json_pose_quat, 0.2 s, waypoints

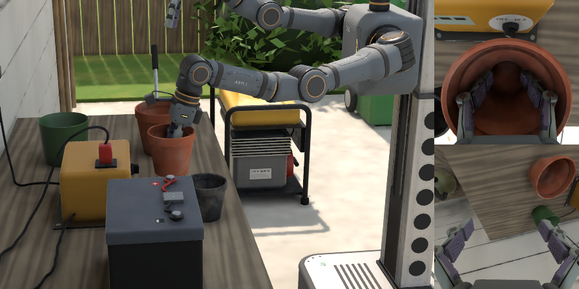R 682 -93 324, 26 15 -95, 17 97 19, 106. L 724 415 101, 31 1 -95, 4 -100 0, 62. Camera 818 2114 757, -12 -93 -35, -99 13 0
{"right": {"position": [0.682, -0.093, 0.324], "rotation": [0.126, 0.098, 0.983, 0.087], "gripper": 0.106}, "left": {"position": [0.724, 0.415, 0.101], "rotation": [0.001, -0.987, -0.021, -0.158], "gripper": 0.062}}

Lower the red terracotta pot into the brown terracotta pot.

{"right": {"position": [0.682, -0.093, 0.325], "rotation": [0.125, 0.096, 0.984, 0.088]}, "left": {"position": [0.724, 0.414, 0.120], "rotation": [0.001, -0.988, -0.018, -0.153], "gripper": 0.067}}
